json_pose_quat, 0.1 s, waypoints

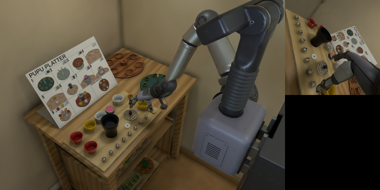R 460 -119 105, 16 -2 -99, 87 47 13, 81, tips 13 -11 103, 20 89 104, 5 90 105, -8 34 56. Base. Camera -53 555 975, 44 -59 -68, -80 -60 0
{"arm": {"position": [0.460, -0.119, 0.105], "rotation": [0.072, 0.515, 0.854, 0.031], "gripper": 0.081, "thumb": [0.013, -0.011, 0.103], "index": [0.020, 0.089, 0.104], "middle": [0.005, 0.090, 0.105], "ring": [-0.008, 0.034, 0.056]}, "base": [0.000, 0.000, 0.000]}

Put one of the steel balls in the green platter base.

{"arm": {"position": [0.460, -0.115, 0.087], "rotation": [0.060, 0.503, 0.862, 0.004], "thumb": [0.013, -0.010, 0.103]}}
